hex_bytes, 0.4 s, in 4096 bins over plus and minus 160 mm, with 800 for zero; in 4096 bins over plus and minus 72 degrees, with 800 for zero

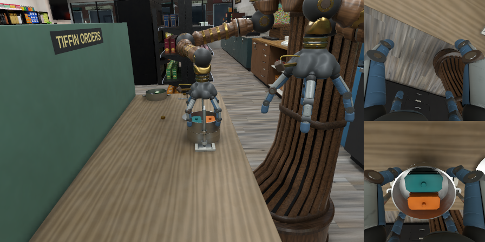R 82 431 1087, 0 100 0, 74 0 67, 156, tips 0 -88 179, 86 0 179, 0 87 179, -90 0 179. L 344 259 665, 0 100 0, -91 0 41, 195, tips 0 110 179, 110 0 179, 0 -110 179, -110 0 179. Base. Camera 537, -2 38 93, 100 5 0

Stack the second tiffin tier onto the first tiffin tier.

80080080080080080021280077C7FE8838047FF7FE8877F97778047F8800800800800800800000800800800800800800800800800800800800800800800
